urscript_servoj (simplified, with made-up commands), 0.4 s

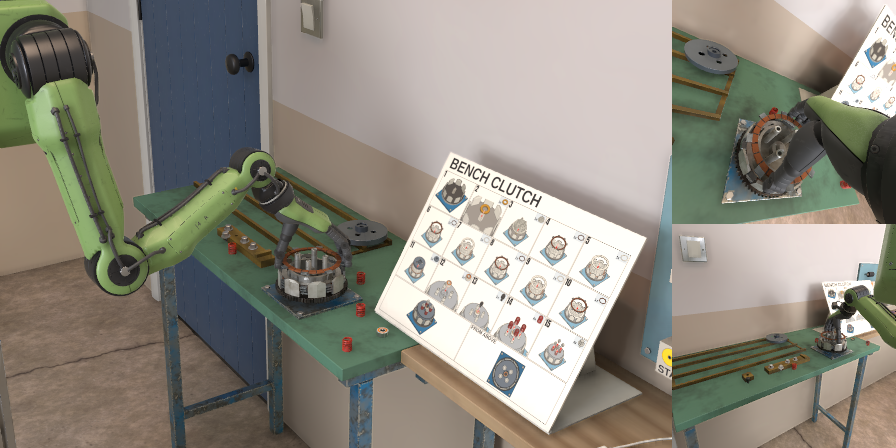R joints 5 11 117 -87 21, 485 -227 72, -1 3 -100, 95 -31 -2, 96, tips 15 -8 124, 22 115 119, 3 112 122, -13 117 116. Torso joints 714. Base. Camera -240 -1678 844, 44 81 -40, 88 -47 1
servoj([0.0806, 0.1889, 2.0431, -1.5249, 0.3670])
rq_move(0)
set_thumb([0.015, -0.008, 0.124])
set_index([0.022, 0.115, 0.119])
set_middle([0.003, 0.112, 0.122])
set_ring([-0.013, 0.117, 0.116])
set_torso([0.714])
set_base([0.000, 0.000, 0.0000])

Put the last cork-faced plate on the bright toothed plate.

set_thumb([0.013, -0.016, 0.121])
set_index([0.024, 0.116, 0.118])
set_middle([0.004, 0.115, 0.121])
set_ring([-0.015, 0.120, 0.115])
set_base([0.000, 0.000, -0.0005])
